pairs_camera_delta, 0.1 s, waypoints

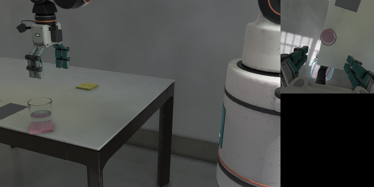R -293 -68 1033, -1 94 34, 39 -31 87, 120. Camera 1146, 1 -94 -34

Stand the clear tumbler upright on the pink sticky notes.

done
